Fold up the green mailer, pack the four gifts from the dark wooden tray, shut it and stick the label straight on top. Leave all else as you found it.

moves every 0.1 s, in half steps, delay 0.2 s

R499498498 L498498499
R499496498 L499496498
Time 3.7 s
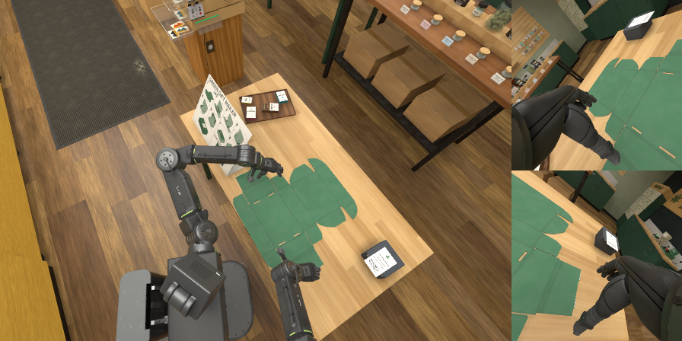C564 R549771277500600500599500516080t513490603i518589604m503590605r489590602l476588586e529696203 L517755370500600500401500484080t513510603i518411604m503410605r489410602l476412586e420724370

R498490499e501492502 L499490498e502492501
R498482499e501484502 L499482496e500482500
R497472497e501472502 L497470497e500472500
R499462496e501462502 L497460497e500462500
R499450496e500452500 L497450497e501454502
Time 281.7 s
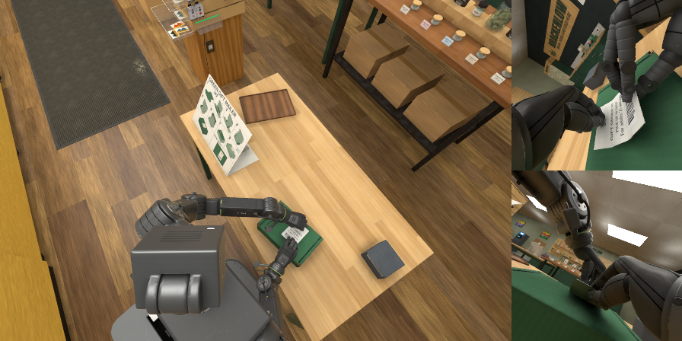C564 R538778307536554576543418538000t513535604i517543606m503544604r490542602l477540591e523741198 L551782322532595505411528535000t513460604i518454606m503458605r489458602l477456592e444736328

Rt501509497i500495498m500497499 Li501521490
Rt500503499i500498500m500499500 Li499521490
Rt500499500i500501500m500501500r500501500l500501500 Lt506476484i499520490m502507496
Rt500499500i500502501m500502500r500502500l500502500 Lt506476484
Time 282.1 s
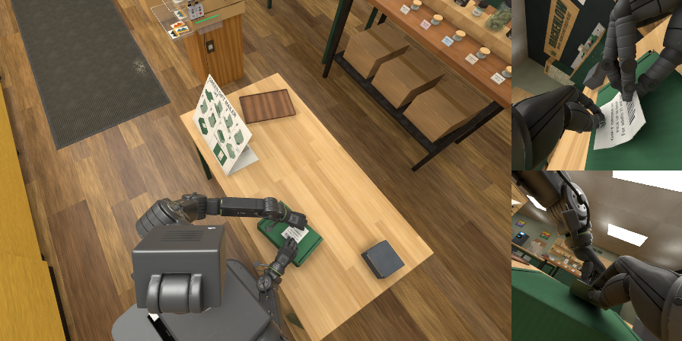C564 R538778307536554576543418538000t513534604i517542605m503544605r490542602l477540591e523741198 L551782322532595505411528535000t511454601i517454606m502460604r489458602l477456592e444736328

Rt500499500i500503501m500503500r500503500l500503500 L497504497t506480487
Rt500498500i500505501m500503500r500503500l500503500 Lt506484489i498516492m501504498
Rt500494500i499508500m500506500r500506500l499507500
Rt500487499i500514499m500511500r500508500l499515501 Lt504491494i499512495m501502499
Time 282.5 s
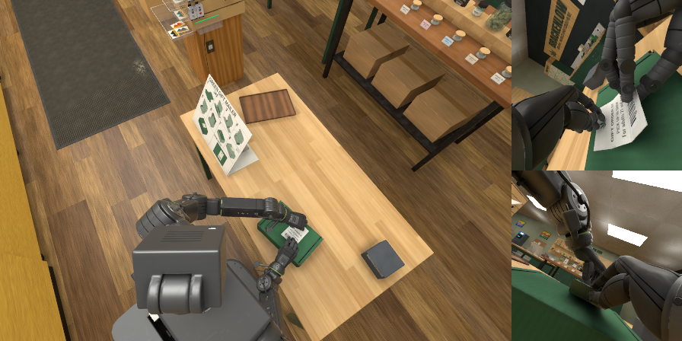C564 R538778307536554576543418538000t513532604i517544606m503546605r490545601l477542591e523741198 L551782322532595505411528535000t511448598i518457604m503463602r489458602l477456592e444736328

Rt500484499i500513499r500508500l499513501 Lt502501501i499505498m501499501
Rt500486499i501509499r499509501 Lt501510505i499499500m501497502
Rt500490500l501506500 Lt499515508i498494502m500496503
Rt500494500 Li500495501
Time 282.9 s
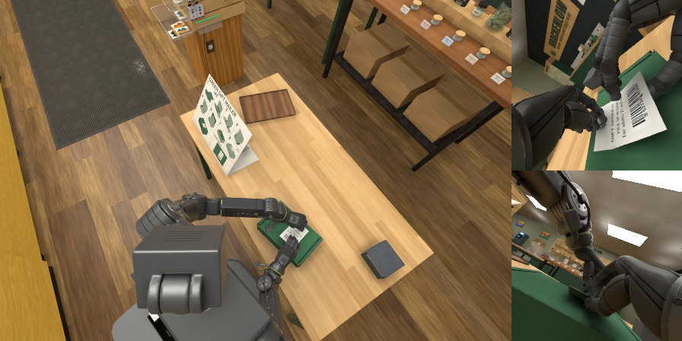C564 R538778307536554576543418538020t513522604i517555605m503555605r490552601l476554592e523741198 L551782322532595505411528535000t513445596i520462602m503464602r489458602l477456592e444736328

Lm499495502
Rt501499500 Lt499513506i501496500
Rt501502500 Lt498517505i501495500m499494502
Rt501504500 Lt498516506
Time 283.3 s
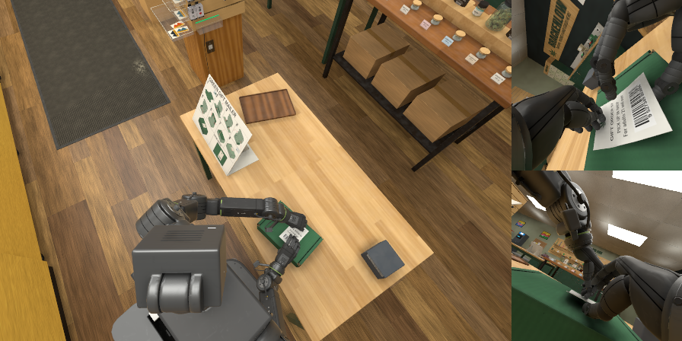C564 R538778308536554576543418538032t512513604i517558605m503557605r489558602l477560592e523741198 L551782322531595505411528535000t512447599i519460602m504464603r489458602l477456592e444736328

Rt500506500 Lt498515506i501497501
Rt500506500 Lt498513505m499495502
R497500497 Lt498513504i502497501
R485498486 Li502497501
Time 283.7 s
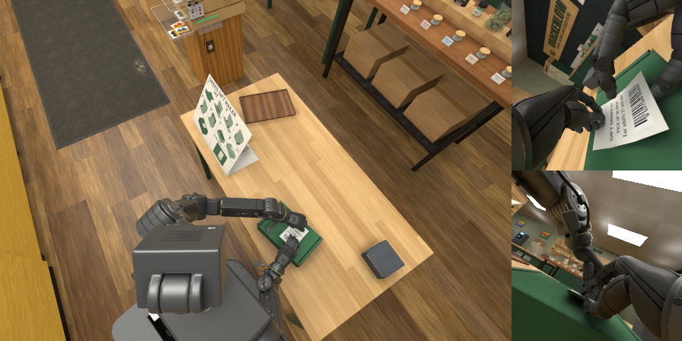C564 R538778307536554576543418538029t513516604i517558605m503557605r489558602l477560592e523741198 L551783322531595505411528535000t512449600i519459601m503463602r489458602l477456592e444736328

R473498473 Lt497512505i502498501
R461496462
R460494456
R468486449 L493500492i501497502
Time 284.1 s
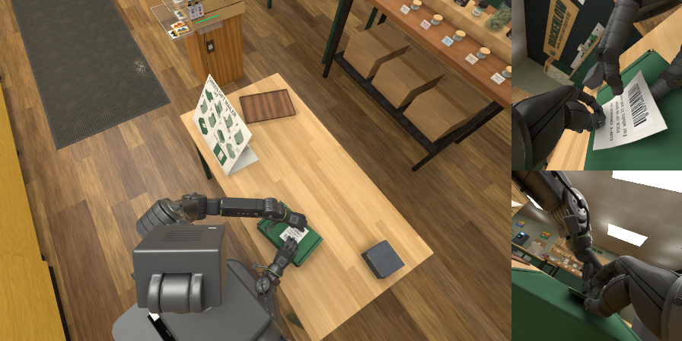C564 R536778305536554576543418538024t513521604i517558605m503557605r489558602l477560592e522741197 L551783322531595505411528535000t512451601i520459601m503462602r489458602l477456592e444736328

R478476442 L488500487t496510503
R492466433e501472435 L481500479t496511503m500496502
R501458429 L475502474
R507454425 L473502473
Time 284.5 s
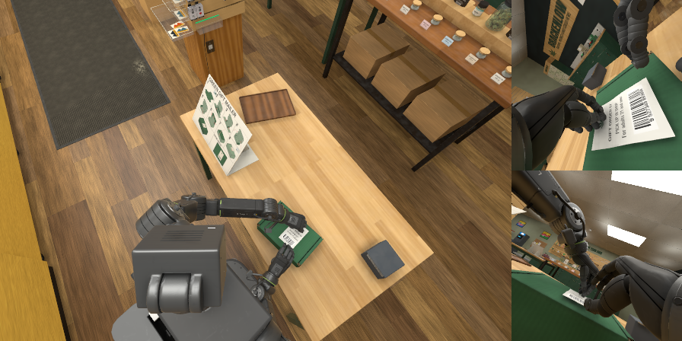C564 R531775297536555576543418539024t513521604i517558605m503557605r489558602l477560592e521739190 L550782321531595505411528535000t512451601i521458602m503462602r489458602l477456592e443736328

R509452424 L470502471t496509504i501498501m500497502e470514469
R512454429 L470502471e470516463
R516456435 L470504469t495509503i502498501e471516459
R519460440 L470504469t495511503i502497501m500496502e471514459
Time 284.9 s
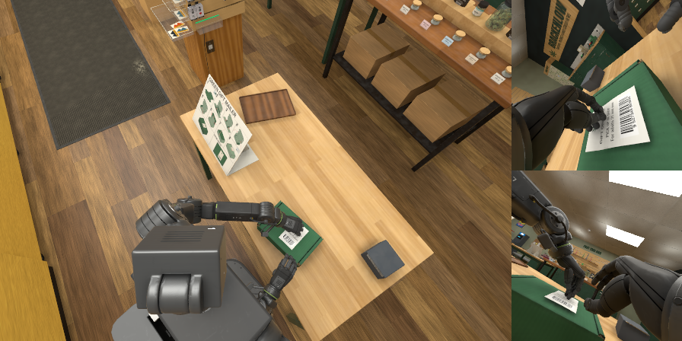C564 R532769285535555576543418539024t513521604i517558605m503557605r489558602l477560592e522733179 L546782317532595505411528535000t513451601i521458602m504462602r489458602l477456592e439738325

R521462446 L470502471e471512461
R522464447 L470502471e471510461
R522464449 L470500471t494510503i501498501e473508460
R523464451 L473500473t494509503e473508460
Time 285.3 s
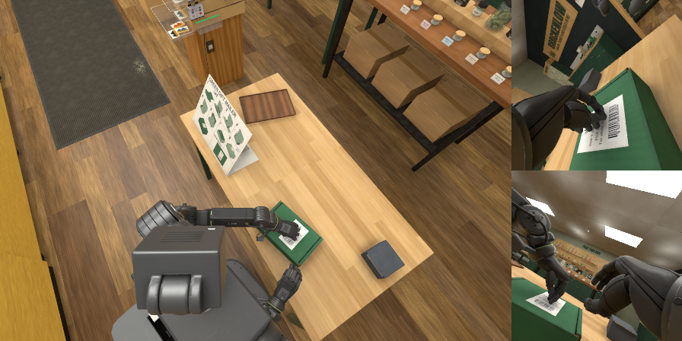C564 R535762276535555576543418539024t513521604i517558605m503557605r489558602l477560592e527725169 L542782312531595505411528535000t513452601i522458602m504462602r489458602l477456592e435740319

R522466454 L473500473e476506461
R515474468 L480502481t494510503e481506472
R509486481 Le488502483
R502494493
